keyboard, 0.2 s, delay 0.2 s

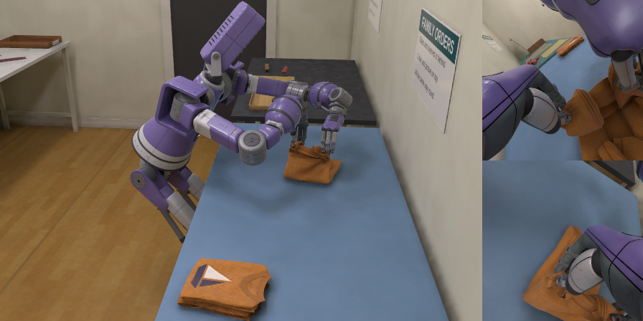R 201 793 1855, -12 95 -29, 34 31 89, 1, tips 13 41 123, 21 56 125, 4 58 125, -13 52 122. L 318 794 1812, -10 96 -27, 34 29 89, 0, tips 17 -43 122, 19 -60 126, 4 -56 125, -13 -51 122. Base. Camera 1720, 0 42 91, 100 0 0

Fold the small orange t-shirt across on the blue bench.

R> d7 f7 w12 k2 j1 x1 L> d6 f7 w11 k2 j1
